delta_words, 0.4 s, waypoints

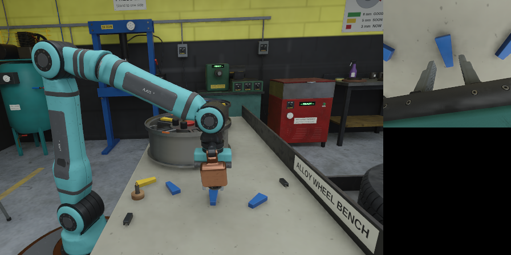R 55 381 633, 0 100 0, 99 0 -11, 44. Base. Camera 435, -1 28 96, 100 3 0

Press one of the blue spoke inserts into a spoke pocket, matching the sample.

R right 1 down 34 away 1
